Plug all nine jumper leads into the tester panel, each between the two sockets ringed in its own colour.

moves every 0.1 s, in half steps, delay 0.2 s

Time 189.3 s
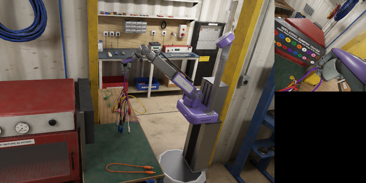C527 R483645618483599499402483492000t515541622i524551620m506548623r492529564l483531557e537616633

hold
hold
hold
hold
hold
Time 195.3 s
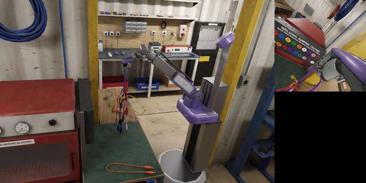C527 R483645618483599499402483492000t515541622i524551620m506548623r492529564l483531557e537616633

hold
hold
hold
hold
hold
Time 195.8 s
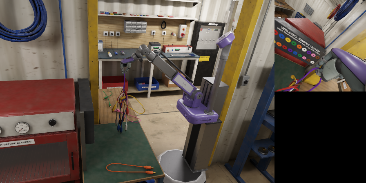C527 R483645618483599499402483492000t515541622i524551620m506548623r492529564l483531557e537616633

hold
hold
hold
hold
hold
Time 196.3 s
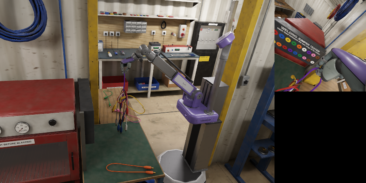C527 R483645618483599499402483492000t515541622i524551620m506548623r492529564l483531557e537616633

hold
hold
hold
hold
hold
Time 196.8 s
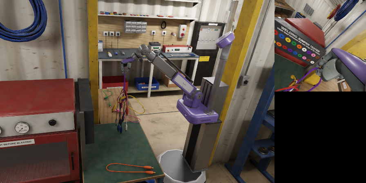C527 R483645618483599499402483492000t515541622i524551620m506548623r492529564l483531557e537616633

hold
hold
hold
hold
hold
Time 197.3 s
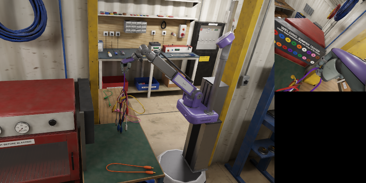C527 R483645618483599499402483492000t515541622i524551620m506548623r492529564l483531557e537616633

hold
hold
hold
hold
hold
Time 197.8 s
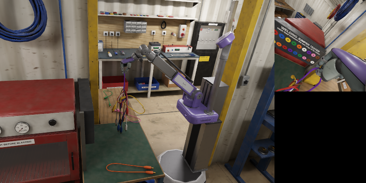C527 R483645618483599499402483492000t515541622i524551620m506548623r492529564l483531557e537616633

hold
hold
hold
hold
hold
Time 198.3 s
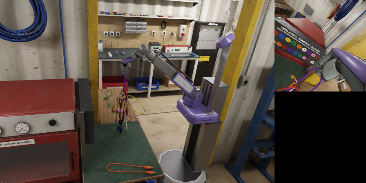C527 R483645618483599499402483492000t515541622i524551620m506548623r492529564l483531557e537616633

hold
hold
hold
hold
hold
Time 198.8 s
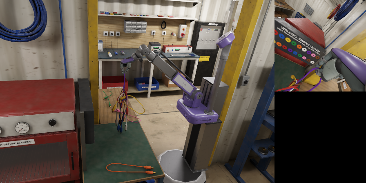C527 R483645618483599499402483492000t515541622i524551620m506548623r492529564l483531557e537616633

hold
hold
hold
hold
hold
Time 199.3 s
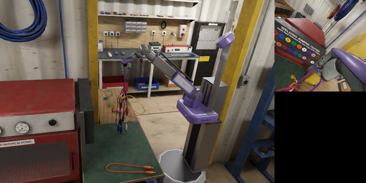C527 R483645618483599499402483492000t515541622i524551620m506548623r492529564l483531557e537616633

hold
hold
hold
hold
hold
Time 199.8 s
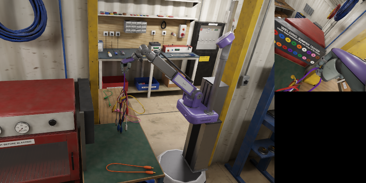C527 R483645618483599499402483492000t515541622i524551620m506548623r492529564l483531557e537616633

R501492508
R500490516
R495486529500498500500
R492482541
R487482555500498500500
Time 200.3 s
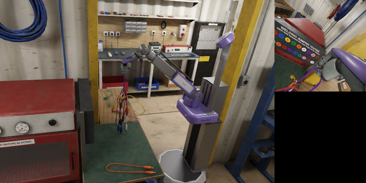C527 R483645619483599498402483492000t515541622i524551620m506548623r492529564l483531557e537615635

R482484566500498500500
R481488574500496500500
R481492572
R482500564500496500500
R483508552500496500500
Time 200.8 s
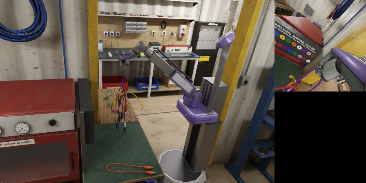C527 R478643634483599498402483489000t515541622i524551620m506548623r492529564l483531557e532613649

R487518535500496500500
R493526513500496498500
R499536486500494498500
R504544461500494498500
R514554432500494498500
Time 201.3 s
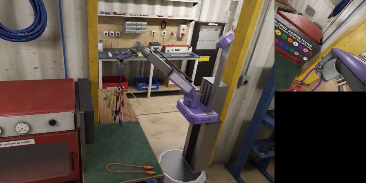C527 R474648642484599498402484485000t515541622i524551620m506548623r492529564l483531557e529619655

R518562412500494496500
R522568391500494496500
R523570383500494496500
R525572379499492494500
R523574383501492494500
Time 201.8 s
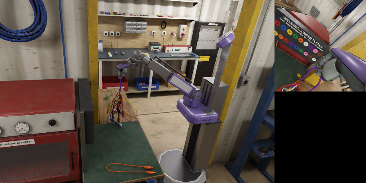C527 R477664621487599497403486480000t515541622i524551620m506548623r492529564l483531557e531633637

R519580388501492494500
R518586392499492494500
R516594396499492494500
R515598402499494494500
R513606408501494494500
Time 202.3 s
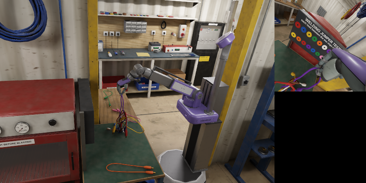C527 R482686591492600498404492473000t515541622i524551620m506548623r492529564l483531557e532650613

R510610413500492496500
R507612423500492496500
R505616429500494496500
R504626433502494496500
R500630438502494496500
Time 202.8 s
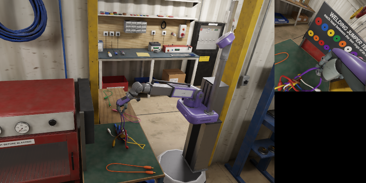C527 R485714568496600499405496468000t515541622i524551620m506548623r492529564l483531557e531674595

R499626446
R497622452500496498500
R496610462500496498500
R495602466500496498500
R496584476
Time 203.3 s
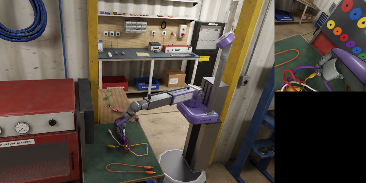C527 R484747553499600500407499464000t515541622i524551620m506547623r492529564l483531557e528700582

R498572480498498500500
R499556486
R497544490500498500500
R499530494
R500518496500498500500
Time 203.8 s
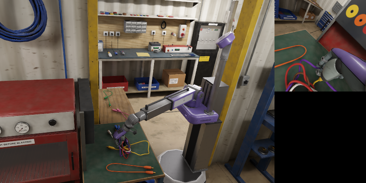C527 R483767547500600500407500462000t515541622i524551620m506547623r492529564l483531557e526716578

hold
hold
hold
hold
hold
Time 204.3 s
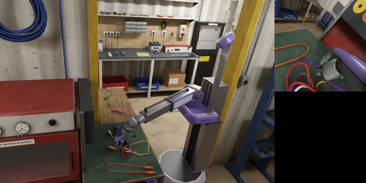C527 R483770546500600500408500461000t515541622i524551620m506547623r492529564l483531557e526718577

hold
Rt505535479i495484493m497482488
Rt503523487i497492497m499492493r500500503l500500502
Rt501501497i500505501m501512501r499501509l500500506
Rt500487500i501515503m501519502r499501508l499501512
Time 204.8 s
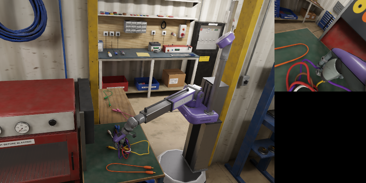C527 R483770546500600500408500461000t515541622i523552620m506547623r492529564l483531557e526718577

Rt500484501i501518503m501521501l500500508
Rt500482501i499516501m501513499r500501503
Rt500492501i499510500r500501503l500501502
Rt500499500i499505498r500501503l500501502
R502496504r500501503l500501502
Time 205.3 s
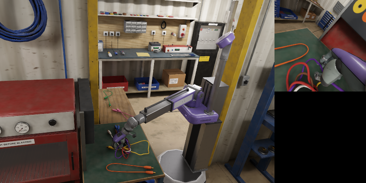C527 R483770546500600500408500461028t515526622i524571624m506568623r491530574l482531566e526718577

R502484504i500499499l500501502
R502466502t501511497i500497500m500496499r499500500l500500502
R504438504t502524492i499489500m499490497r500499496l501500499
R509414507t504534484i499482497m499484493l501499496
R514396519500502500500t503528486i499482497m499486494l502500496
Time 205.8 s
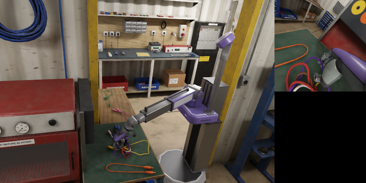C527 R483766546500600500408500461024t516531621i523573622m506567622r491531577l482532569e526713577

R517390531500504500500t501511496i499490498m500493498r500499496l502500496
R523392552500506500500t499496504i500497500m500501502r500499496l501500496
R529406570500506500500t499493505i500499500m501504503r500499496
R530428582500506500500t499492505m501504503r500499496l500499496
R528448578500506500500t498492505i500501501r500499496l500500496
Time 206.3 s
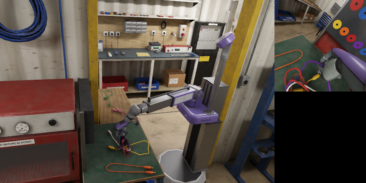C527 R487741554500600500407500464000t517552614i523562622m505555618r492530572l483532562e532691586

R520468558t498494503i500502501m500502502r500499496
R512480537500502500500t499495502r500500497l501500500
R506494518t499484503i501503501m500508502r500501506l499500509
R503498508t499479503i501505501m500510502
Rt499480502i500504500
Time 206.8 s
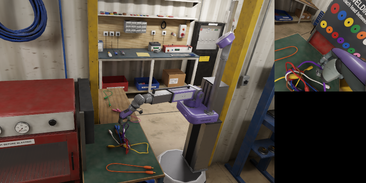C527 R492731568500600500405500467005t516541620i523563623m506559622r492528567l483531558e537685597

Rt499491500m500504500r500501503
Rt500501500r500501503l500501502
Rt500505500l500501502
Rt500505500r499501503l500501504
hold
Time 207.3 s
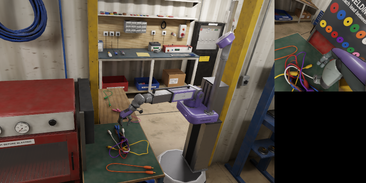C527 R492732568500600500405500468030t515523622i523568623m506568623r492530576l482532567e537685596

hold
hold
hold
R497502512t500502500m500499500
R492508525t500501500i500499500
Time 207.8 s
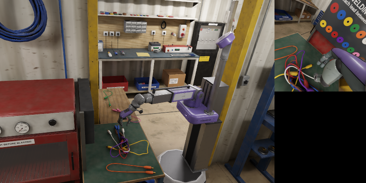C527 R492732568500600500405500468026t515527622i523568623m506568623r491531579l481532570e537685596

R486518548t501510497i500497499m500496498r500500498l501500499
R480530566t500502500i501500500m500499500r500500499l501500500
R474544583500502500500t500502499i500501500
R470556589t501512496i499495499m500494498r500499497l501500499
R470572589t500498501i500502501m500500501r501500500l500500501
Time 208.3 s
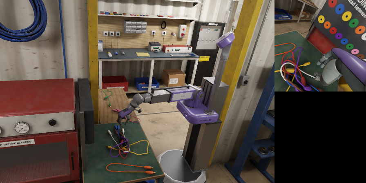C527 R489737578500600500405500468019t515532621i524566622m506566622r491531578l482532570e534691607

R475584579500502500500i500499500
R480598564i501501501m500503502r500500501
R485602550m500501500
R491596535
R494584523
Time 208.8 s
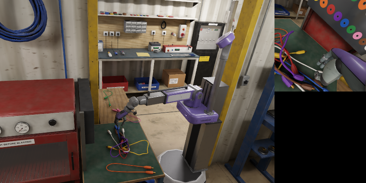C527 R482758597501600500405500469020t515530622i524566623m506566623r492531578l482532570e529710622

R499560512
R501536508
R500516504
hold
hold
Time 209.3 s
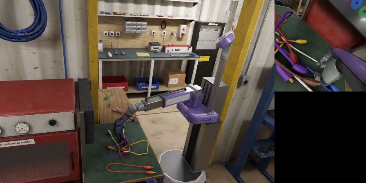C527 R481775601500600500405500469021t515530622i524565623m506566623r491531578l482532571e528722625

hold
hold
R500502502
R498510502
R498518502
R500520502
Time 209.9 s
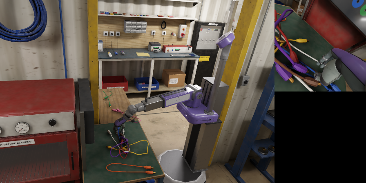C527 R481776601500600500405500469021t515530622i524565623m506566623r491531578l482532571e528723624

R500522502
R500520502
R500514502
R502508502t500503500i500497500m500499501
Rt500506499i500494499m500496500
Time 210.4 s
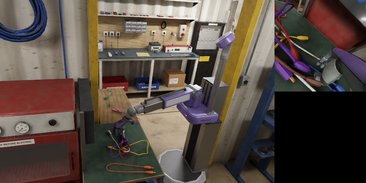C527 R480781601500600500405500469021t515530622i524565623m506566623r491531578l482532571e528728624

R504500504t500506500m500495500
R504498504i500495499m500494500
R504498504t500503500i500498500m500495500
Rt500504500m500495500
Rt500504500i500499500m500495500
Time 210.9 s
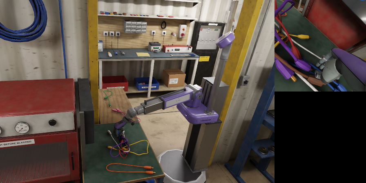C527 R481782601500600500405500469008t515536622i524559622m506560623r491531578l482532571e528728624

Rt500504500i500496499m500495500
Rt500505500i500495499m500494500
Rt500506499i500495499m500493499
Rt500507499i500495499m500492499
Rt500503498i500495498m500492498
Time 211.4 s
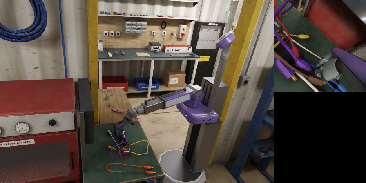C527 R481782601500600500405500469002t515538623i524555621m506555624r491531578l482532571e528728624

Ri499494498m499496498
Rt500513495m499492496r500500498l501500499
Rt502523491i497493498m498488494r500499496l501500497
Rt503531486i496490496m498483491l502499496
Rr500499496l502499496
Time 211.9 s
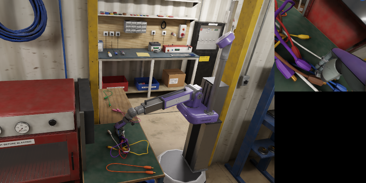C527 R481782601500600500405500469000t515537623i524551620m507553624r491531578l482532570e528728624

Rr500499496l502500496
Rt504530485r500499496l502500496
Rt504531484i498492496m498482490r500499496l501499496
R500496502r500499496l501499496
R502486502i499491496r500499496l500499496
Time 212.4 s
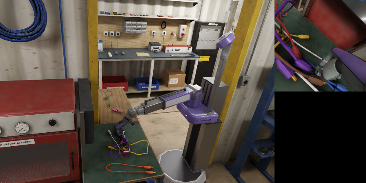C527 R481782601500600500405500469000t515539623i522548619m506553625r492529573l484531563e528728624

R502470500r500499496
R504444496r500499496l500501498
R505422489t504531484m497480490r500500496
R510398483l500501499
R512386477r500500497
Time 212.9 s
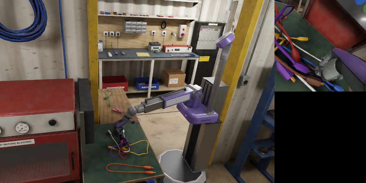C527 R481775600500600500405500469000t515540623i524545618m507553625r492528567l483530558e529720623

R513380473t504532483r500500497
R513380471
R513378469r500501498
R515378466500500502500r500501498
R515382466
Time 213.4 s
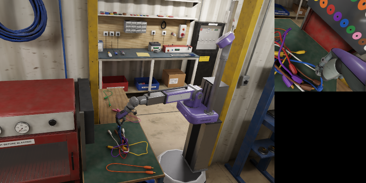C527 R484746593500600500405500469000t514540623i524544618m506553625r492528565l483531557e531695617

R515380466498500504500
R515382468l501500500
R515380468496500504500
R515378468497500506500
R515378470497502506500
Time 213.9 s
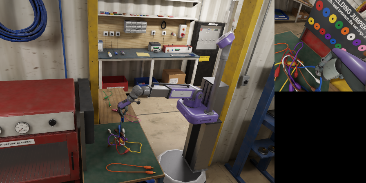C527 R487716584498600500405498469000t514540623i523544618m506553625r492529564l483531557e535671609

R515378472497502508500
R513376473497500510500
R514376477497500512500
R514374477495500513500
R514376481495502515500m498480489
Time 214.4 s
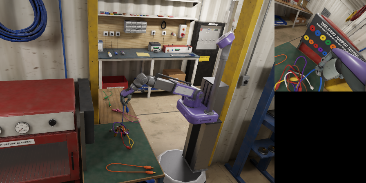C527 R490686576490600497405490470000t514541623i524545618m506553625r492529564l483531556e540647602

R514376481494502517500
R512374483494502519500
R511376487494502519500
R511378489494502521500
R511378491494504523500
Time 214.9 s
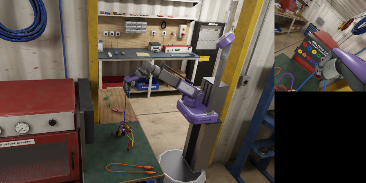C527 R493655570477597493407476472000t515542623i524545618m507553626r492529564l483531556e546624598

R509374493492504525500
R509376493493504527500
R510376495493504529500
R510376497493506531500
R510376497491506531500
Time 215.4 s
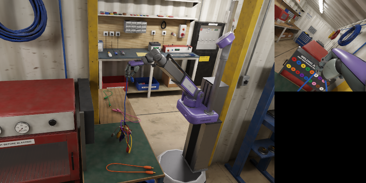C527 R494624566457590489413456477000t515542623i524545618m507553626r492529564l483531556e554605596

R510376499491506533500
R510390501493506529500
R508406501495506527500
R506432501496504520500t504530484
R504456504497502512500
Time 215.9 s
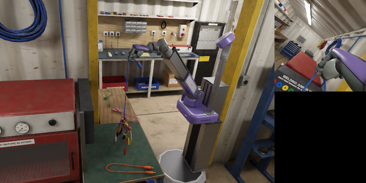C527 R495595565435575486426434485000t515542623i524545618m507553626r492529564l483531556e560592593

R502478504
R502490504500500502500
R502496504500500502500
hold
hold
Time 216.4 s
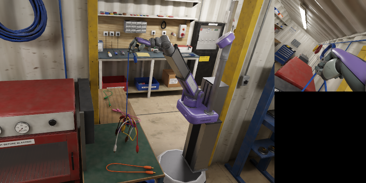C527 R495588565430570486431428487000t515542623i524545618m507553626r492529564l483531556e561590593

hold
hold
hold
hold
hold
